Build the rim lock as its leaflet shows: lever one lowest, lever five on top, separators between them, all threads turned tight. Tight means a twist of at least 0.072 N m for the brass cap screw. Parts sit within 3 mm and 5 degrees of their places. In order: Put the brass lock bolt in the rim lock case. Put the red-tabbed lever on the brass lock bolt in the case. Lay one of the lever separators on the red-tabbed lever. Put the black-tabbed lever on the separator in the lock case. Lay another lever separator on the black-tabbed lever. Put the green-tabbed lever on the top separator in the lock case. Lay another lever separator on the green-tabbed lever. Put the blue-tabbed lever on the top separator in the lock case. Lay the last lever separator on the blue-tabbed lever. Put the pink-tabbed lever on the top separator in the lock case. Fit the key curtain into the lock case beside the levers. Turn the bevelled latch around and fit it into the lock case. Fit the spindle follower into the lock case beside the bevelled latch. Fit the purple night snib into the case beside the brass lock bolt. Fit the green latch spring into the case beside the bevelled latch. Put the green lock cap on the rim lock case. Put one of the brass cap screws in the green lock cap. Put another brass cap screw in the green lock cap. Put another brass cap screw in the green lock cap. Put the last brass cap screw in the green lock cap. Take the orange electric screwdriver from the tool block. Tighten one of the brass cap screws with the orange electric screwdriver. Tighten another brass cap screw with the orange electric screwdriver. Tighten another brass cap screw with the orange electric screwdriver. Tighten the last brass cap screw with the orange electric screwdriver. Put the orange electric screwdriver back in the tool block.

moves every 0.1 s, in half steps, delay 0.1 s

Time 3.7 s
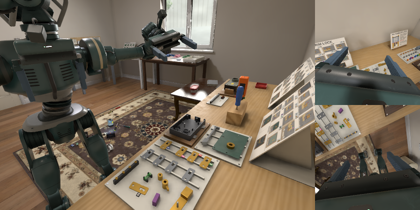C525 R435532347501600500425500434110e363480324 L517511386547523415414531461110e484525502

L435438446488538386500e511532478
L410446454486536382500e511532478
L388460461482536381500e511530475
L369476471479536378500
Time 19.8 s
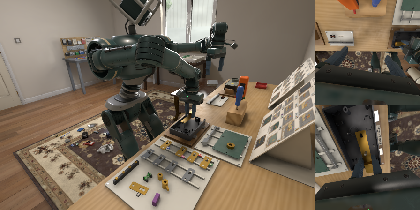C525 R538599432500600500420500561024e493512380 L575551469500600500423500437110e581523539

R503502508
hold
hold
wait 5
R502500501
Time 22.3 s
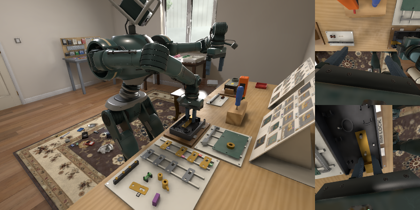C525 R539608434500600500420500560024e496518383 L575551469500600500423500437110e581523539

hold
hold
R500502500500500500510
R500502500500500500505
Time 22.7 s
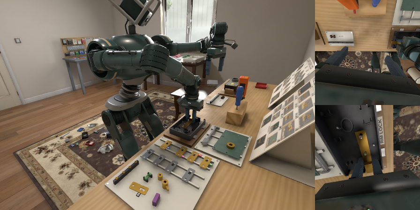C525 R539608434500600500420500560024e496518383 L575551469500600500423500437110e581523539

R500498500
R500484500
R500470500
R500458500
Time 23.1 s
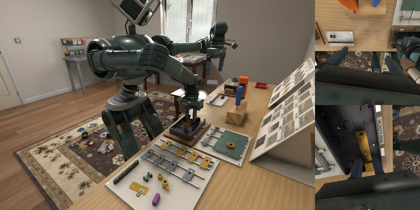C525 R539606434501600500420500560029e496518383 L575551469500600500423500437110e581523539

R498452493500496500500e490466494
R494458458500480500500
R487472417500460500500
R484486396502438501500
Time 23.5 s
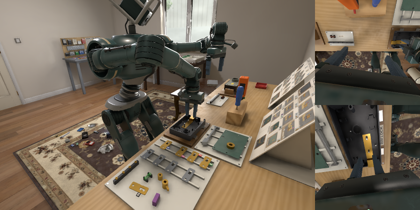C525 R539598428501600500415501552029e493511380 L575551469500600500423500437110e581523539

R483496392502422501540
R484500393499412502500
R483500392499410502500
R484500391500410500500e442506463
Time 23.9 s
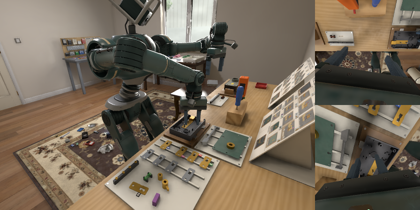C525 R535596406500600500400500498046e479512368 L575551469500600500423500437110e581523539

R484500391500410500500e441502467
R485500392498410499500e449506474
R486502397500414500500
R488512413500436500500
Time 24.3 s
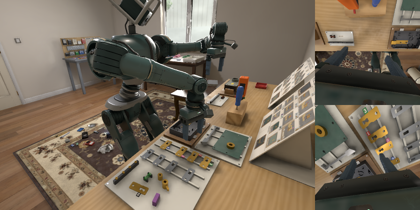C525 R532597383500600500421500438069e466513361 L575551469500600500423500437110e581523539

R490520433500464500500
R494522455497484500500
R495518472
R499512486500500500500
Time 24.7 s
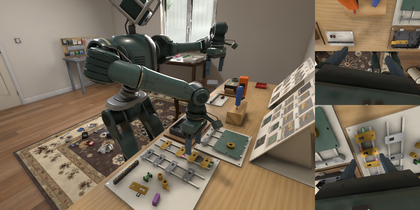C525 R530600370500600500439500421069e461517358 L575551469500600500423500437110e581523539

R500506494
R500502497
hold
R500500500
hold
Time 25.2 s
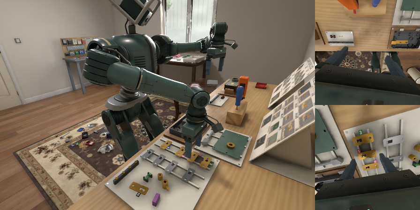C525 R529602368500600500438500421069e460518358 L575551469500600500423500437110e581523539

hold
R502514501500498500500
R502528501500496500500
R500534500
R500528500
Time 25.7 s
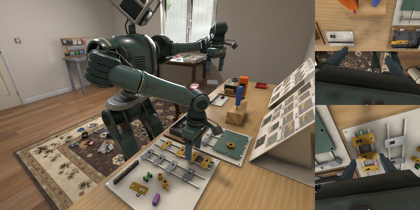C525 R530605368500600500440500420069e461520358 L575551469500600500423500437110e581523539

R499520502
R500510500
hold
R500502500
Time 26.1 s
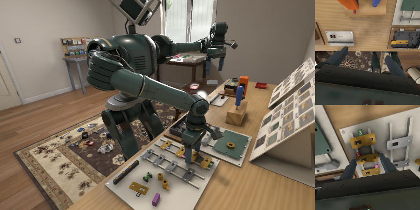C525 R530609368500600500440500420069e462522358 L575551469500600500423500437110e581523539

R500502500500500500460
R500500500500500500460
R500500500500500500460
R500500500500500500460
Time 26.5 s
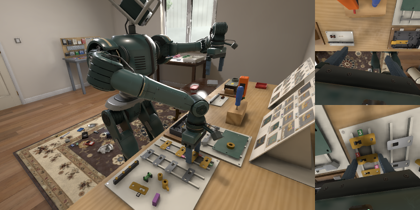C525 R530609368500600500440500420061e462522358 L575551469500600500423500437110e581523539

R500500500500500500490
R500500500500500500490
R500500500500500500490
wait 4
R500490500
R500482500
R500474500
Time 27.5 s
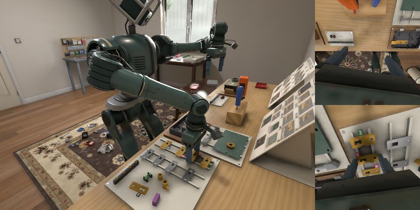C525 R530608368500600500440500420060e462522358 L575551469500600500423500437110e581523539

R500470506
R502460531e505468504
R503456561e510468506
R506470582e522474511
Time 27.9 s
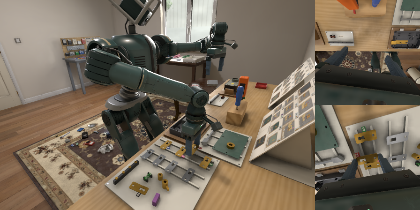C525 R530601373500600500440500420060e461518358 L575551469500600500423500437110e581523539

R505488589e532488515
R504500593
R506500593
R506500593
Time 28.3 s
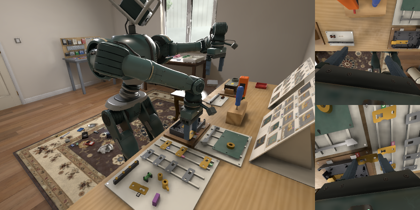C525 R531598392500600500440500420060e467514361 L575551469500600500423500437110e581523539

R506500593
R505500595
R505502592
R504506581
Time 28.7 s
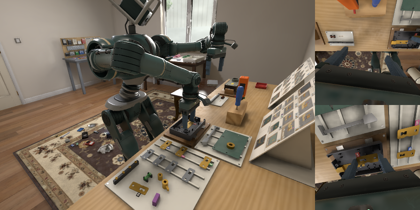C525 R532598411500600500440500420060e477514366 L575551469500600500423500437110e581523539

R505512568
R503514548
R502512531
R501508517
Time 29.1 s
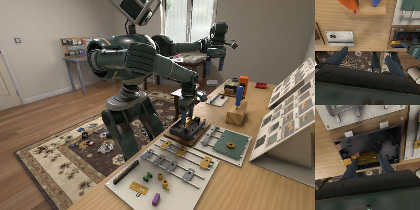C525 R533600424500600500440500420060e486516373 L575551469500600500423500437110e581523539

R501504508498500499500
hold
hold
hold
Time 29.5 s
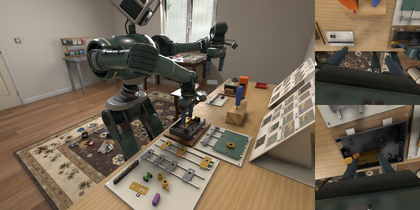C525 R533601426501600500440500420060e487516374 L575551469500600500423500437110e581523539

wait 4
R500502500
R498506499502500501500
R498510499
R498512499
R500510500
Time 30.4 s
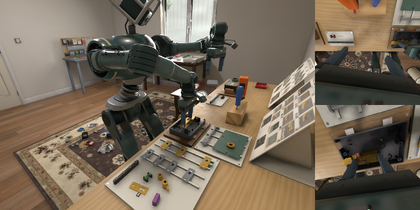C525 R533602426500600501440501420060e487517374 L575551469500600500423500437110e581523539

R500510500
R500510500
R500512500
R500512500
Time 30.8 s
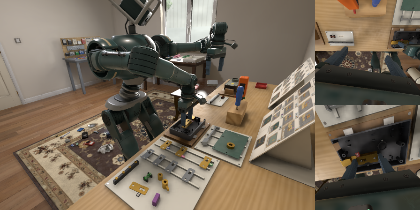C525 R533605426500600501440501420060e488518374 L575551469500600500423500437110e581523539

R500510500
R500510500e503500503
R500510500e503500503
R500508500e503500503
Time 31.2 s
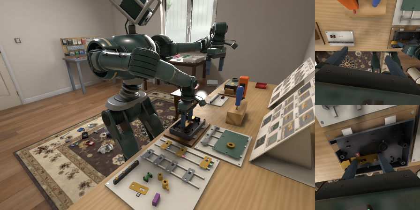C525 R533607426500600501440501420060e488519374 L575551469500600500423500437110e581523539

hold
hold
hold
R500500500500502500510
R500500500500502500506
